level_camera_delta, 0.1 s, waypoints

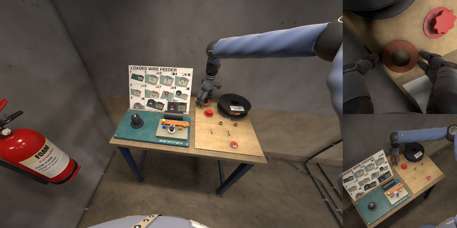R 243 588 728, -1 100 0, -68 -1 -73, 110, tips 0 -67 177, 15 65 178, -15 65 178. Camera 613, 0 71 71, 100 0 0

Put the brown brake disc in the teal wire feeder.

R500500500500500500487t500509500i500496500m500495500
